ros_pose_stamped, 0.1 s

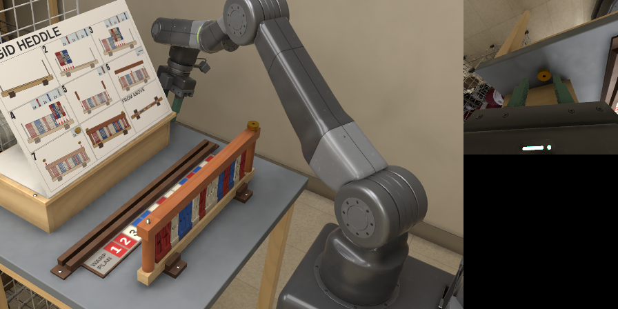R 705 -266 49, 8 30 -95, -96 27 0, 44. Base. Camera -11 744 801, 36 -73 -58, -86 -50 9
pose: {position: {x: 0.7047, y: -0.2657, z: 0.0485}, orientation: {x: -0.599, y: 0.786, z: 0.094, w: 0.125}}
gripper: {position: 0.0440}
base: {forward: 0.0000, left: 0.0000, turn_left: 0.000}

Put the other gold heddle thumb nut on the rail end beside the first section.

pose: {position: {x: 0.7031, y: -0.2652, z: 0.0488}, orientation: {x: -0.598, y: 0.786, z: 0.095, w: 0.125}}
base: {forward: -0.0001, left: -0.0002, turn_left: 0.000}
